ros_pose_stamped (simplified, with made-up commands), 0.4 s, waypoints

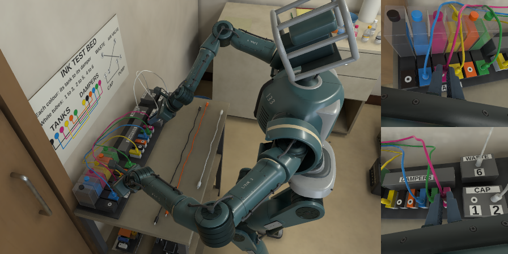R 594 -17 83, 71 13 -69, 18 -98 0, 10. L 593 316 84, 67 -25 -70, -34 -94 0, 10. Base. Camera 142 836 986, 22 -67 -71, -96 -28 -3
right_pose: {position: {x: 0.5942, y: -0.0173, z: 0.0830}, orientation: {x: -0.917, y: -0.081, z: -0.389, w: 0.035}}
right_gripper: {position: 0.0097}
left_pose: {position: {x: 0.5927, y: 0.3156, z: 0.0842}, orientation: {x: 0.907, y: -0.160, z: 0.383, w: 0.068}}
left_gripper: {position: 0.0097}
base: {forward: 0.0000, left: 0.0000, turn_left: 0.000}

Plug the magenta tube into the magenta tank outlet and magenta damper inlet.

right_pose: {position: {x: 0.5934, y: -0.0165, z: 0.0765}, orientation: {x: -0.916, y: -0.082, z: -0.390, w: 0.034}}
right_gripper: {position: 0.0000}
left_pose: {position: {x: 0.5935, y: 0.3165, z: 0.0776}, orientation: {x: 0.910, y: -0.160, z: 0.377, w: 0.067}}
left_gripper: {position: 0.0000}
base: {forward: -0.0002, left: 0.0001, turn_left: 0.000}
